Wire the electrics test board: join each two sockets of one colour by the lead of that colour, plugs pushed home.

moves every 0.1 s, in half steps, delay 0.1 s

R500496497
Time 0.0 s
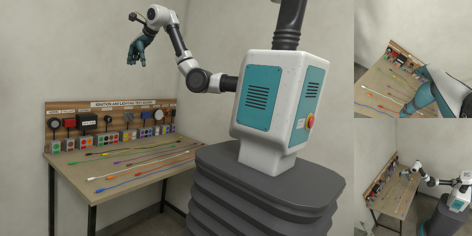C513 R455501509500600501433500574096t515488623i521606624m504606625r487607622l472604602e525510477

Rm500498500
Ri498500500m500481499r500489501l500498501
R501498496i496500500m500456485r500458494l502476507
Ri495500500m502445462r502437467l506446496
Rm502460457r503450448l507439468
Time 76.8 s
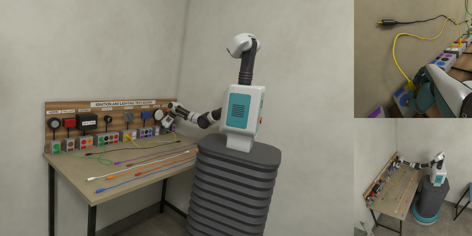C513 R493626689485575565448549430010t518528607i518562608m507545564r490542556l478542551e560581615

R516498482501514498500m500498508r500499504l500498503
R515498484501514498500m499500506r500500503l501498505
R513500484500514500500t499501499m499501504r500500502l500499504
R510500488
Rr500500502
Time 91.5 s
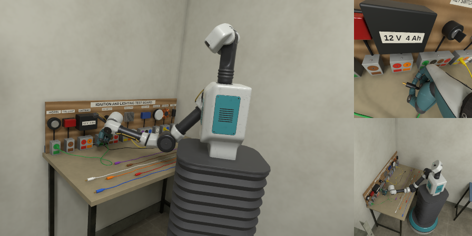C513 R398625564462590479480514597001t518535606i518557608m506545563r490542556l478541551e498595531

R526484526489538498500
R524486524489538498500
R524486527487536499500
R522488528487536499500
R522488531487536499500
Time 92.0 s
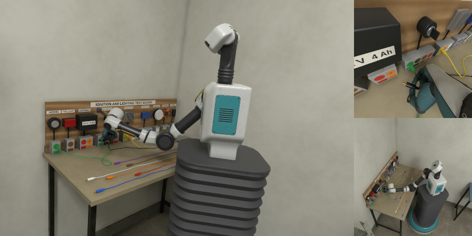C513 R404622571457589483513524596001t518535606i518557608m506545563r490542556l478542551e497593535

R521490529487538499500
R522492531487538502500
R520496532487536502500
R517500535487536502500
R512508535487536502500
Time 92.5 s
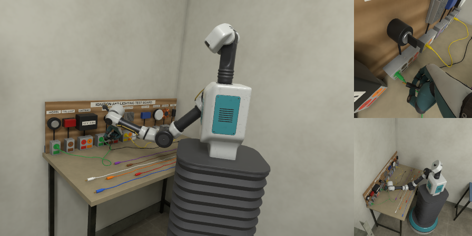C513 R408621580451586488542535583001t518535606i518557608m506545563r490542556l478542551e495591541

R507518531487534502500
R501524529490528502500
R494524523494520502500
R494518516497514502500
R499508506498506501500
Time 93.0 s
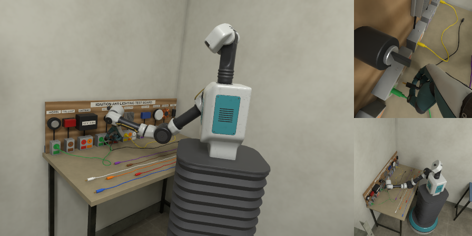C513 R408626588447585493560543567001t518535606i518557608m506545563r490542556l478542551e493588546

hold
hold
hold
R500496503t501507497i502492495r499501500
R497496507
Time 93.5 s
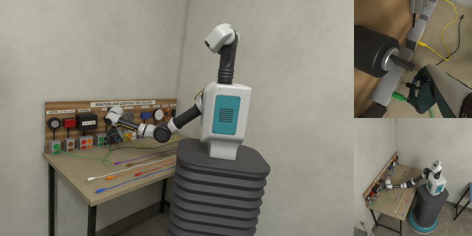C513 R408627589447584494561544566001t518535606i518557608m506545563r490542556l478542551e492588546

R496496508
R495496506
R495496506
R495496506
hold
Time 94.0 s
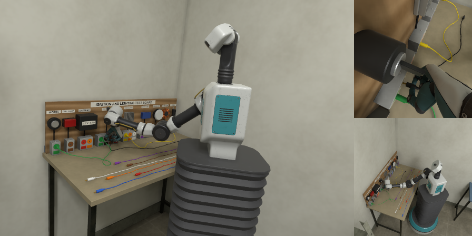C513 R406627591447584493561544566001t518535606i519557608m506545563r490543556l478542551e491586547

R498494501
Rt501509496i501490494
Rt502511495i502489493
Rt502513493i503487492
Rt503517490i503483488
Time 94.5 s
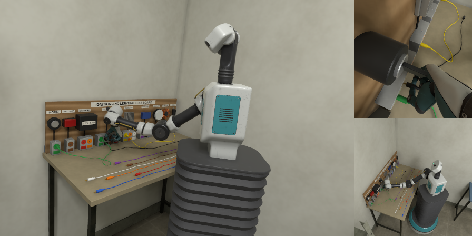C513 R406628591447585494561544566001t518535606i522557608m506545563r490543556l478542551e490585547

R496492498t504525484i502476480
R497494500t505527481i506475479
R494494502500502500500t505528480i507474478
R492494506500504500500
hold
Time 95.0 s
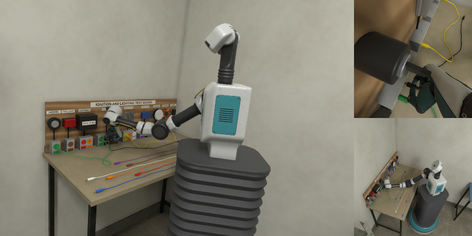C513 R405627591447585494562544565000t517536606i518557608m506545563r490543556l478542551e489584547

hold
R497494502500500500500
R495494503499504498500
R492494506497506500500
R489494508497508500500
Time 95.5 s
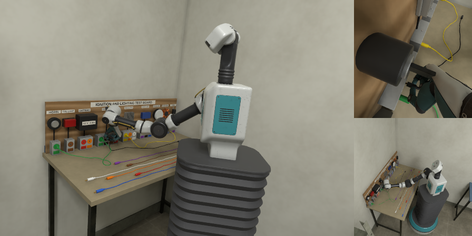C513 R404627591448585494565544563000t517536605i518557608m506545563r490543556l478542551e487582547

R488492511499506498500
R488492514499506498500
R488494511
R490492510500504500500
R491492509
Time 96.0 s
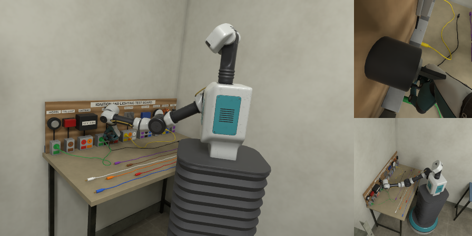C513 R403627592449586496568543559000t516537605i518558608m506545563r490543556l478542551e484577548

hold
hold
R498494504503492505500t503515492i503484491
R506496501505486507500t501500500i500499500
R507494500503488505500t500498500i500502500
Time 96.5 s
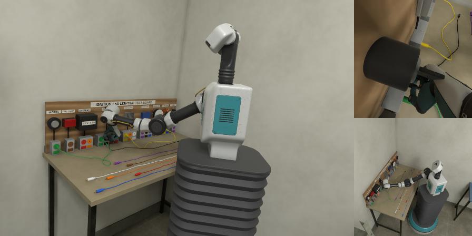C513 R404627593447585495565544563000t516536606i519557608m506545563r490543556l478542551e487581548

R506492498501494502500t500496500i499504500
R513484494t500494500i499507500m500499503r500499502l500499501
R522474487499498498500t501494500i499506499m500499507r500500504l501497503
R533462474498498497500t502497500i500503499m500498507r500499503l501498505
R536456465495498493500t502500500m500500506r500498506
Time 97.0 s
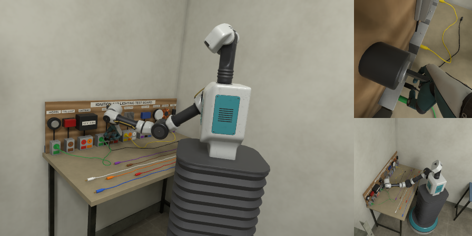C513 R407623591448585493563544565011t516528606i518565607m506543569r490542559l478539554e490585548

R535460459496498491500m500500505r500498505l500500502
R527468462496498491500r500499505l500501503
R516480474r500500502
R506490488r500500502l501500502
hold
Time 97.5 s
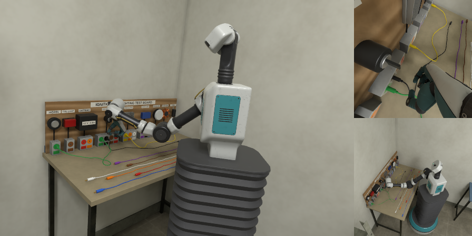C513 R413617583452587490564542564010t518529606i518565607m506543574r490540566l479540558e492587545

Rl500500501
Rl500500501
B497499495
B488496481
B477492463
B468490450
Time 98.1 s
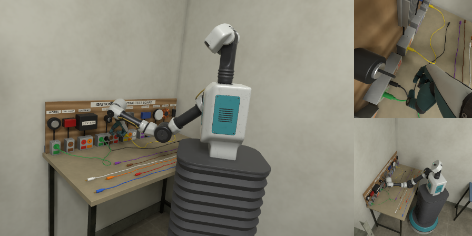C513 R422617591453588493568541561010t518529606i518565607m506543574r490540566l478540559e500588549

B466489447
B470490453
B481494470
hold
hold
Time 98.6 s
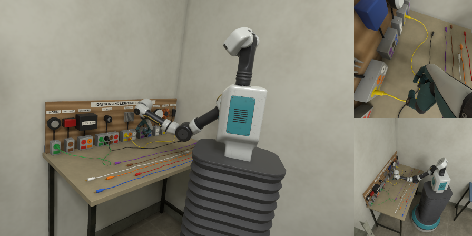C513 R453616612451587499575543551010t518529606i518565607m506543574r490540566l478540559e521587559

hold
hold
hold
hold
hold
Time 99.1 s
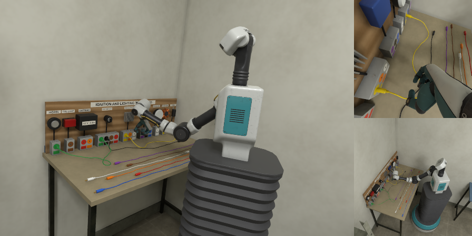C513 R451617611451587499575542551010t518529606i518565607m506543574r490540566l478540559e521588559

hold
hold
hold
R513496507499490496500
R526498517497480492500
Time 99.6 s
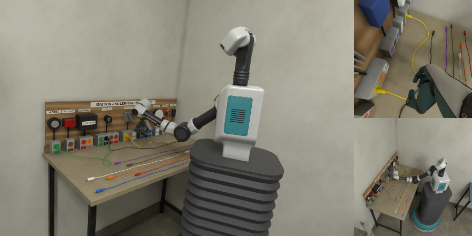C513 R450617611452588499575542551010t518529606i518565607m506543574r490540566l478540559e521587558

R534500525497472489500
R537500528497466489500
R539502529498464487500
R543502531500464486500
R540502531498464484500
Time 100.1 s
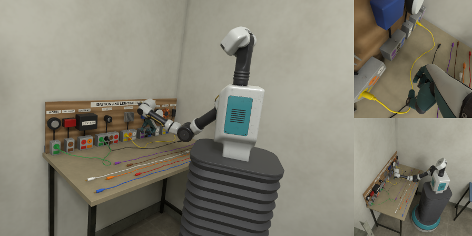C513 R461618618465592484561535571010t518529606i518565607m506543574r490540566l478540559e527589566

R541502529500464483500
R541502529500464483500
R541500529501464484500
R543500528501466482500
R543500525501466482500
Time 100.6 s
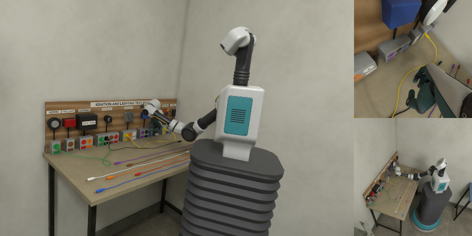C513 R472620626486596476540528587010t518529606i518565607m506543574r490540566l478540559e534590573

R544500526503466480500
R544502526503466480500
R546500528503468480500
R544500526504466482500
R546502528505466480500
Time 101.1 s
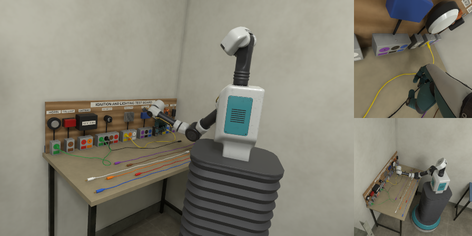C513 R484621633510597477516521596010t518529606i518565607m506543574r490540566l478540559e540591578

R546502525505466480500
R547502526508466480500
R546502525510466482500
R546502525510468482500
R546504525510466484500
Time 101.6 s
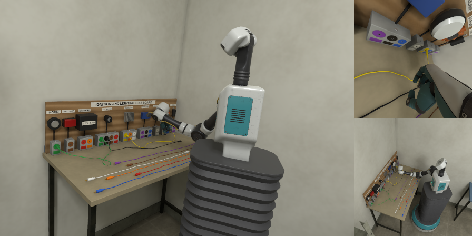C513 R496622641532594490490514598010t518529606i518565607m506543574r490540566l478540559e550593581

R547504526511466486500
R550506526513466484500
R550506526513468484500
R548508525514468486500
R548510525515466487500
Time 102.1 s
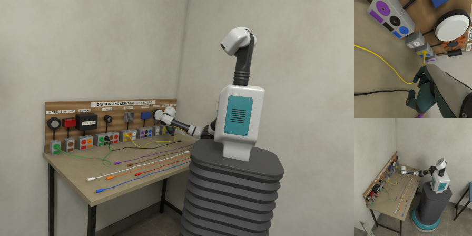C513 R508624649544589511463507593010t518529606i518565607m506543574r490540566l478540559e566595586

R550514523517466488500
R547516524517468488500
R544520521515472490500
R534520517513478493500
R526522511507484496500
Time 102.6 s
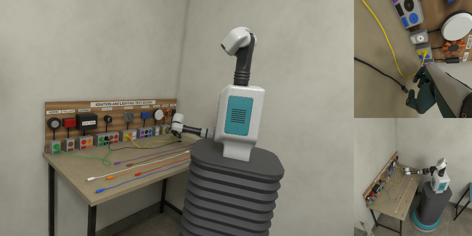C513 R520629656547581534440500580010t518529606i518565607m506543574r490540566l478540559e586592589

R514512506504490499500
R504504501
hold
hold
hold
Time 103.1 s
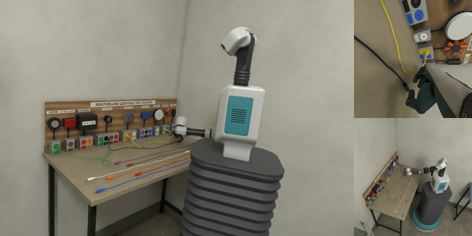C513 R521631657546580538437499577010t518529606i518565607m506543574r490540566l478540559e589591590

hold
R503512497500502500500
R503528497
R503532497
R501524499t500505500i500496500
R501514499
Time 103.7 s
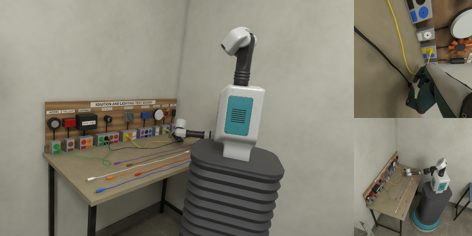C513 R522637657546581537438500578010t518529606i518565607m506543574r490540566l478540559e588594587

R500506497i500496500
Ri500496501
R503502497499502499500i500496501
Rt500501500i500495500
Rt500502500i501495500
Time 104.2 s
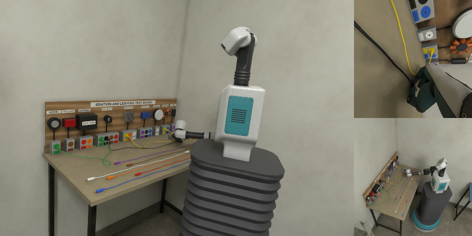C513 R522637657546580538438499578003t517534606i518560608m506543574r490540566l478540559e587594586

R503504497t500500499i500498499
Rt501504498i501494498m500500498r500500498l501500499
Rt501509496i502491496m500500497r500500497l501500497
R497494494497496497500t501509496i502490496m500500497
R489480492497488494500i502490495m500500497r500500497l501500498
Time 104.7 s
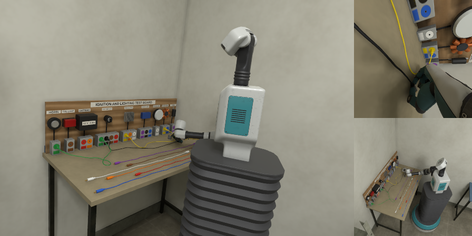C513 R522637657546580537438499578001t518535606i519559608m507543571r490540564l479540557e587594586

R476468490497478492500t501510495m500500497r500500497l500500498
R465462488498468490500t501507497i501493496m500500497l500500498
R457462486497464492500t500504498i500495498m500500497r500500497l500500498
R456464485496462493500m500500497l500501498
R457464486493462493500m500500497r500501497l500501498
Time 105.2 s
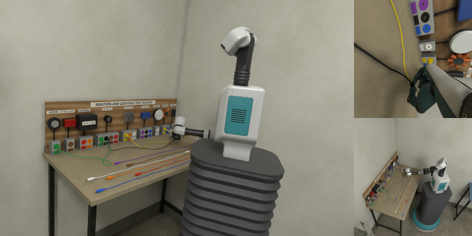C513 R515631655543578545423506564001t518535606i519558608m507543567r490540561l479540554e587592588

R460466489493462493500m500500497l500501498
R462468491493462493500
R462472491493462490500m500501499r500501498l500501499
R460476492493462490500
R460482492493462490500
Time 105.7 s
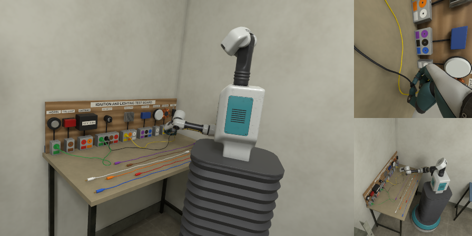C513 R503623653531579553406516532002t517535606i518558608m507544563r490541557l478541552e584588594

R460486492494462489500t501506498i501494497r500502499
R462490491494464489500t501505498i501495497m500501499
R460492489497464489500
R460494489497462489500
R460494489497462489500
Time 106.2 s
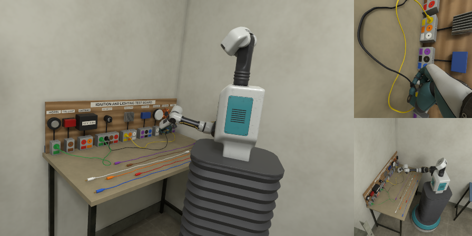C513 R493621652521578558404526499002t518535606i518558608m507545563r490543556l478542551e576588594

R462494491498462487500i501494497
R460496492500462489500t500507497
R459496493503462489500t500506497
R459496496504462490500
R459498496504464490500l500500499
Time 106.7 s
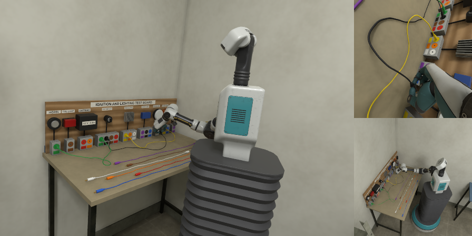C513 R482621650509577563413537468002t517535606i518558608m507545562r490543556l478542551e563589592

R459502496504462490500t501505497i501495497
R458506495507462490500t501504498
R459510496508464491500t501505498
R459512499508466491500
R463514500507472493500t500505498
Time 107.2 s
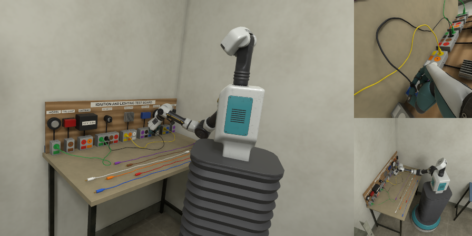C513 R470623650494574568431546444002t518535606i518558608m507545562r490543556l478542550e550588588

R467516502506478494500
R479512502503486497500
hold
hold
hold
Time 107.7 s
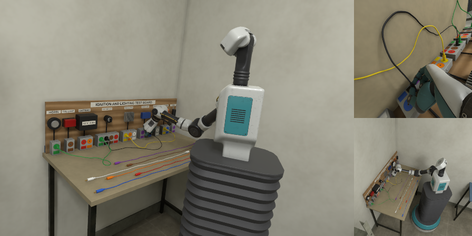C513 R464627651487572568441550437002t518535606i518558608m507545562r490543556l478542550e543586586

hold
R499496501
R499496504
R496496504
R496496504
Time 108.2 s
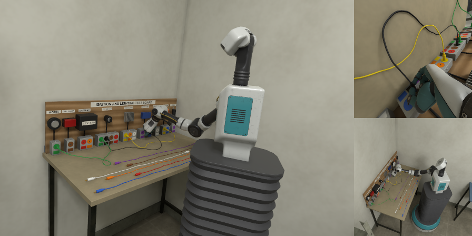C513 R464627652487572568441550437002t518535606i518558608m507545562r490543556l478542550e542586586

R493496504
R494496506501500499500
hold
R499494501
Rt500506497i501494497
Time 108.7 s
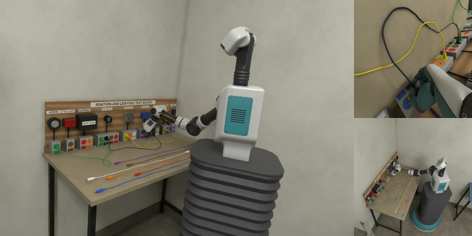C513 R462627653488572569441550437002t518535606i518558608m507545562r490543556l478542550e539584586

Rt500507497i501493497
Rt500508496i501492496
R500494500501498501500t501514492i503487492m500499501r500500501l501500501
R499490501503496503500t502522486i504480487
R497490506503494503500t502524484i505479485m500500501
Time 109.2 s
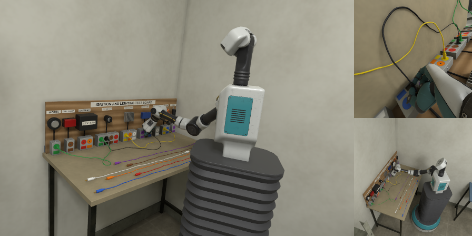C513 R462626653486571569442550436002t518535606i518558608m507545563r490543556l478542551e540584586

R496488507501492501500i505478485r499500500
R494488509500492500500
R496490504i505478484m500500499r500500499
R497490503500498500500
hold
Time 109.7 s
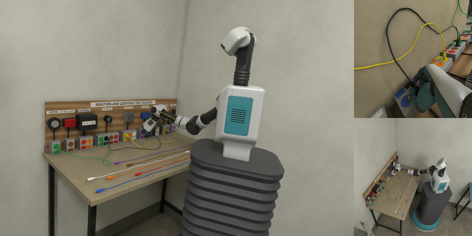C513 R461626654483572568445550433001t518535606i518558608m507545563r490543556l478542551e539583587

hold
hold
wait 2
R494492506500496500500
R492492509497490497500
R489490509497488497500
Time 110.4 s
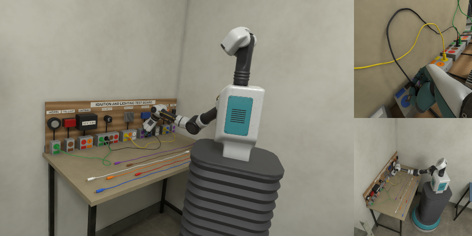C513 R461626655483572567447550432001t519536606i518558608m507545563r490543556l478542551e537581587

R487490510497488497500
R486490511497490497500
R485490513499494499500
hold
hold
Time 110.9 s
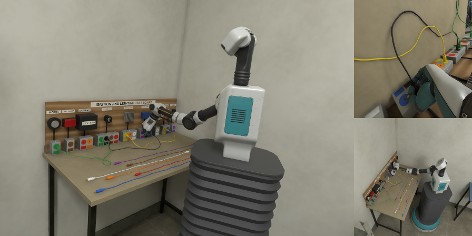C513 R460627656480575563454549426000t521537605i518558608m507545563r490543556l478542551e532576588

R492488506501500501500
hold
hold
R497492500507514507500t499511493i502487493
R501494493510526513500t499500500i500499500
R501492490507522510500t500498500i500502500
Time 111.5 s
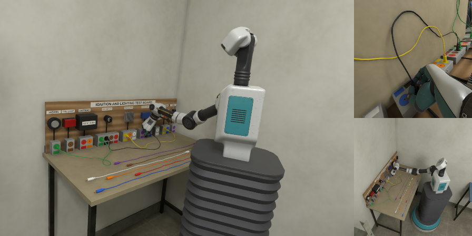C513 R460627656481573566450550430000t521537606i518558608m507545563r490543556l478542551e536580587

R501490490t501497500i500504500
R503482477501498501500t500495499i499506499m500499503r500499502l500499501
R502472458501492501500t498495500m500499507r500499504l500498504
R491470432497484503500t497496501i500502500m500498507r500499504l500499503
R472474417490478504500t497499500m500500506r500498507l501499506
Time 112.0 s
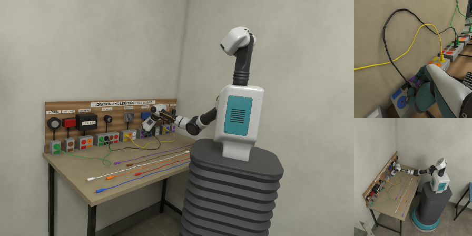C513 R460623650480571568446550432010t520530606i518565608m507544567r490542559l478540554e541586586

R462478407487474504500t498500500m500500505
R461480406487470504500t499501500r500499504
R464480403489468503500r500500502
R464480403489468503500l500500501
R461480403487468502500m500500501
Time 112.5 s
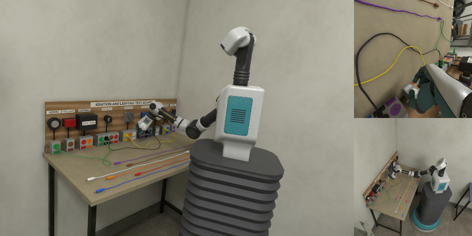C513 R450619626462576553464541416009t518529606i518564608m507543574r490540565l479539559e538589579

R462484407487468502500
R465484416489470500500
R471486430492474500500
R484490456494484500500
hold
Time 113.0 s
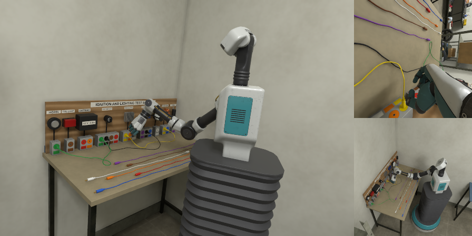C513 R440616604450579535486533406009t518530606i518564608m507543574r490540566l479539559e530588572

R503498497
hold
hold
R500496497
B500499501
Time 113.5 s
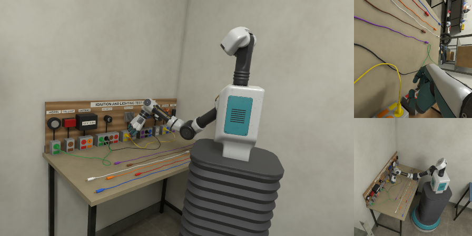C513 R440616604450580534487532406009t518530606i518564608m507543574r490540566l479539559e530588572

B498495510
B496486526
B494476544
B493468557
B492465564
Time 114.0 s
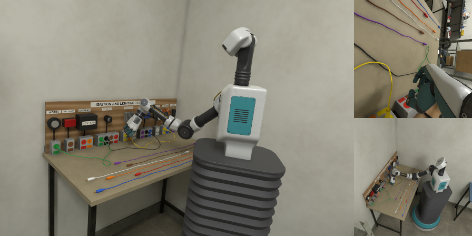C513 R432616596447580528498532405009t518530606i518564608m507543574r490540566l479539559e525588576

B492465564
B492468557
B494475544
B497486527
hold
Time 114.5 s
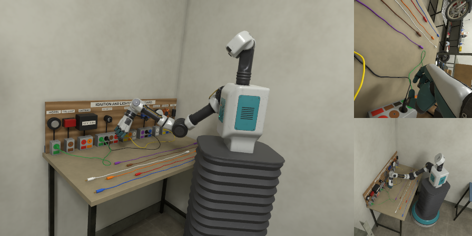C513 R421616584443580518514532406009t518530606i518564608m507543574r490540566l479539559e517588579

hold
hold
hold
hold
hold
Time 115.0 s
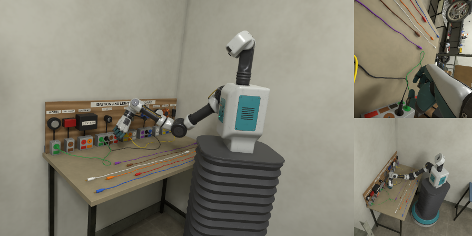C513 R421616583442580518515532406009t518530606i518564608m507543574r490540566l479539559e516588579

hold
hold
hold
hold
R509500479496492500500
